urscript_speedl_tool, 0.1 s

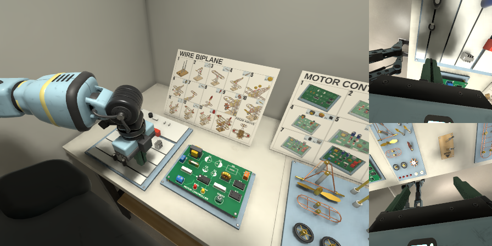R 491 166 -17, 0 100 0, 85 0 -52, 110. L -133 429 315, 0 100 1, 51 -1 86, 4. Base. Head 31 41. Camera 491, 0 66 75, 100 0 0

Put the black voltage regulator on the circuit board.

speedl(in_tool([0.000, 0.000, 0.000, 0.00, 0.00, 0.00]), a=5) # right
rq_move(0) # right
speedl(in_tool([-0.199, 0.123, -0.030, 0.00, 0.00, 0.00]), a=5) # left
rq_move(255) # left
set_base([0.000, 0.000, 0.00])
set_head([0.00, 0.00])
